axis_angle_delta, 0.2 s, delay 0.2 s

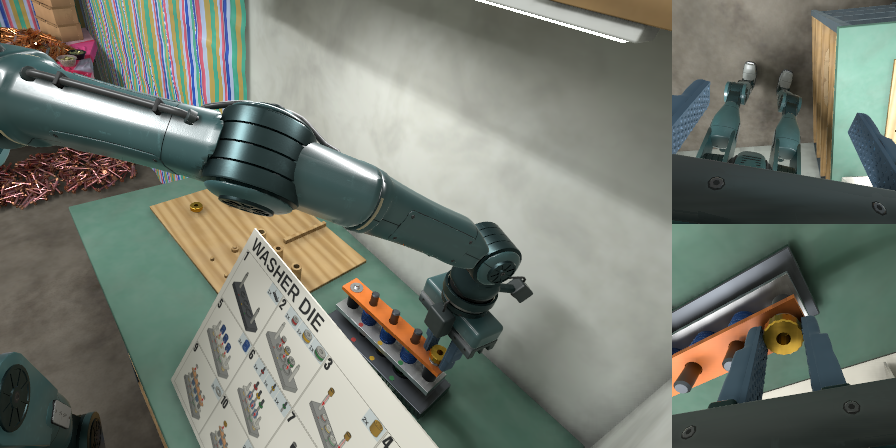R -157 -762 119, 0 0 -100, -99 -13 0, 28. L 457 -15 438, 0 0 -100, 0 -100 0, 110. Base. Camera -429 -430 637, 72 -33 -62, -33 -94 12

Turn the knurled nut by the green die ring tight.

right position: 0.1 -0.1 0.0; rotation: -0.63 -0.72 -0.29 0.5; gripper: 2.0
left position: 0.0 0.0 0.0
base: 0.0 0.0 0.0
